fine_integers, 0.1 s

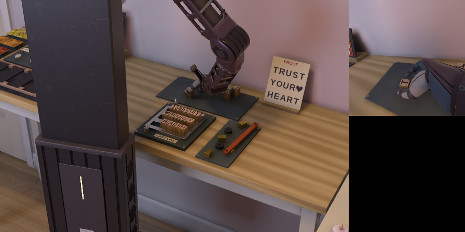R 354 -193 861, 18 74 -64, 97 -24 0, 21, tips 12 16 104, 13 63 106, 6 37 62, -8 34 55, -18 34 50. Base. Camera -1359 -616 1858, 81 23 -53, 27 -96 -1
35446,-19344,86085,-19294,-15154,-8941,2139,1234,1570,10418,1260,6268,10552,563,3670,6181,-824,3409,5508,-1778,3367,4955,0,0,0

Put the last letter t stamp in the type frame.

35527,-19371,87607,-18944,-15758,-8578,2131,1240,1498,10425,1257,6324,10556,563,3674,6194,-826,3411,5511,-1788,3266,5045,-7,2,1
